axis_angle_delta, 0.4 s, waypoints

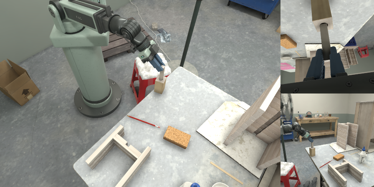R 485 502 178, 31 61 -73, -89 46 1, 17. Camera 1080 372 796, -58 3 -81, 5 100 0

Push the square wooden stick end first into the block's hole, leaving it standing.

position: -0.1 0.0 -1.0; rotation: -0.82 -0.56 0.06 0.7; gripper: 0.0
